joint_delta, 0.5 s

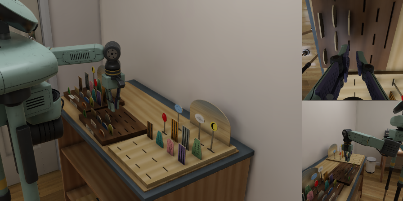R joints -80 105 77 116 71 95 62, 619 136 131, 0 1 -100, 98 -19 0, 14. Torso joints 617. Base. Camera -196 -957 784, 62 66 -42, 73 -68 1

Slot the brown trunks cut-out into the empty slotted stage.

R666543511472469478350510
